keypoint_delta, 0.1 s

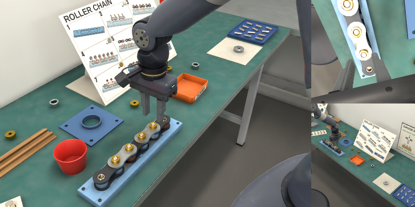R -7 494 605, 0 100 -1, -81 0 59, 34. Base. Camera 593, 0 61 80, 100 0 0

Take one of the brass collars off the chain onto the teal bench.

R499523501500499500500499500
